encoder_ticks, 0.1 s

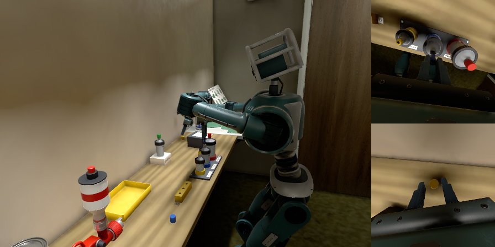R joints 70 45 -58 39 77 -69 -27, 641 -484 56, 37 10 -92, 26 -97 0, 36. L joints 107 4 -95 95 -73 85 -90, 366 -70 194, 0 0 -100, 0 -100 0, 14. Torso joints 397. Base. Camera 66 1090 606, 32 -91 -28, -95 -32 -5
2839,2557,1390,2492,2927,1265,1745,36,3269,2092,972,3134,1216,3015,1029,14,397,0,0,2048

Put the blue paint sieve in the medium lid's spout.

2836,2555,1390,2489,2927,1268,1742,36,3267,2094,970,3135,1213,3013,1028,11,397,0,0,2048
